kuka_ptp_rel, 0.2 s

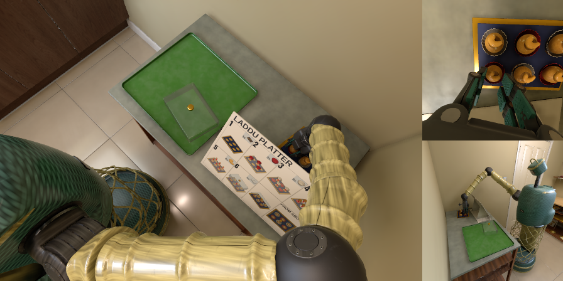R joints 140 39 4 96 136 47 37, 737 -517 57, 1 0 -100, -48 -88 -1, 34. Torso joints 599. Base. Camera 327 -379 930, 25 15 -96, 63 -78 4

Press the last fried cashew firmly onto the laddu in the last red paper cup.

PTP_REL {A1 0.05, A2 -0.03, A3 0.05, A4 -0.05, A5 0.04, A6 0.12, A7 0.00}
